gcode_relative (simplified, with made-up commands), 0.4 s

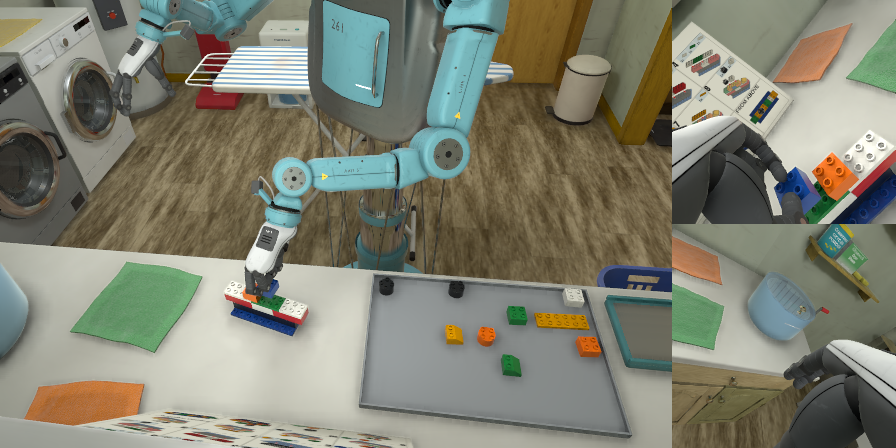R 476 -308 282, 0 0 -100, 100 0 0, 96, tips 15 -12 123, 21 106 124, 4 106 125. L 540 192 95, 0 0 -100, -94 -35 0, 8, tips 19 -31 107, 18 -62 109, 6 -45 63. Base. Camera 823 729 794, -48 -56 -68, -73 68 -5

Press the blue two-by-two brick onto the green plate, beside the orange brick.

T2 G91 G1 X1.1 Y-1.6 Z-17.4 A0.5 B0.0 C0.5 S0.0
